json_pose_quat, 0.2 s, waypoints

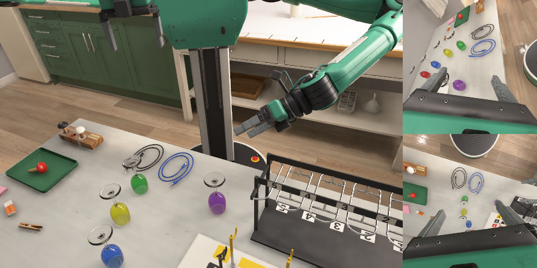R 482 -140 412, 0 0 -100, 0 100 0, 110. L 554 124 171, 3 -85 -52, -67 37 -64, 97. Camera 1198 90 670, -79 -11 -61, -5 99 -11
{"right": {"position": [0.482, -0.140, 0.412], "rotation": [0.001, -0.001, -1.000, 0.000], "gripper": 0.110}, "left": {"position": [0.554, 0.124, 0.171], "rotation": [0.164, 0.323, -0.810, 0.461], "gripper": 0.097}}

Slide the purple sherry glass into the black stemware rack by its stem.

{"left": {"position": [0.556, 0.115, 0.160], "rotation": [0.178, 0.368, -0.761, 0.504], "gripper": 0.093}}
